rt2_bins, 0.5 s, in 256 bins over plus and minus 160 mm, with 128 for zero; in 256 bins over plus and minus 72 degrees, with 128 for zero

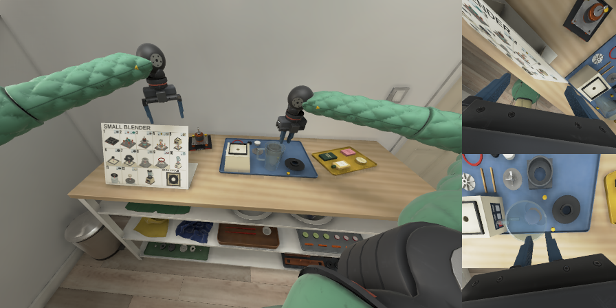R 587 -533 199, 13 -4 -99, -32 -95 -1, 26. L 798 -56 321, 0 0 -100, 0 -100 0, 110. Base. Camera 141 -43 596, 71 -33 -61, -42 -91 0

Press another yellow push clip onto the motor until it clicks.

0 95 105 44 128 127 125 196 129 128 128 128 128 128 0 128 128 128
